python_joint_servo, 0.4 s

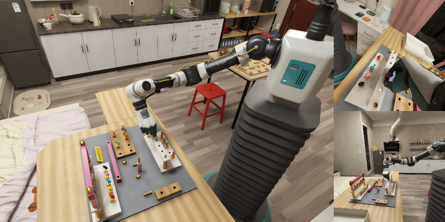R joints 21 52 74 87 -94 -64, 412 -467 127, -13 10 -99, 52 86 2, 6, tips 16 32 124, 16 61 126, 6 45 63, -10 42 56, -22 42 51. Torso joints 452. Base. Camera 949 -52 801, -66 -42 -62, -57 82 5
arm.servo_j([0.361, 0.900, 1.286, 1.512, -1.640, -1.115])
arm.gripper.move(0.006)
arm.move_thumb(0.016, 0.032, 0.124)
arm.move_index(0.016, 0.061, 0.126)
arm.move_middle(0.006, 0.045, 0.063)
arm.move_ring(-0.010, 0.042, 0.056)
arm.move_little(-0.022, 0.042, 0.051)
torso.move(0.452)
base.move(0.000, 0.000, 0.000)

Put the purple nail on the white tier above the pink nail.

arm.gripper.move(0.014)
arm.move_thumb(0.016, 0.026, 0.124)
arm.move_index(0.015, 0.067, 0.126)
arm.move_middle(0.006, 0.043, 0.070)
arm.move_ring(-0.010, 0.040, 0.060)
arm.move_little(-0.021, 0.040, 0.055)
